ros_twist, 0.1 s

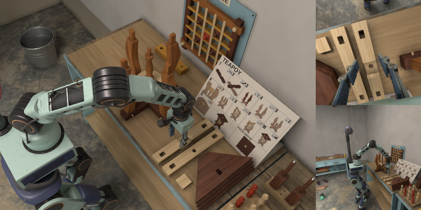R 483 -238 93, -1 1 -100, 0 100 1, 60. Base. Camera -1 -705 1247, 37 46 -81, 79 -61 1

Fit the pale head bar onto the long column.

twist: {linear: {x: 0.003, y: 0.006, z: -0.053}, angular: {x: 0.00, y: 0.00, z: 0.00}}
gripper: {position: 0.060}
cmd_vel: {linear: {x: 0.000, y: 0.000}, angular: {z: 0.00}}
